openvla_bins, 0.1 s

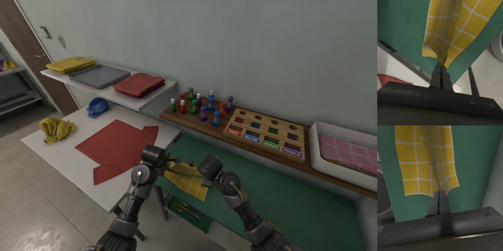R 95 254 706, 8 48 87, 23 -86 45, 2. L -119 218 746, 8 49 87, -23 86 -46, 3. Base. Head 0 41. Camera 1456, 0 -75 -66

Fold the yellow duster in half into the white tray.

130 127 124 133 126 126 10 128 128 122 132 126 126 10 128 128 128 128 128
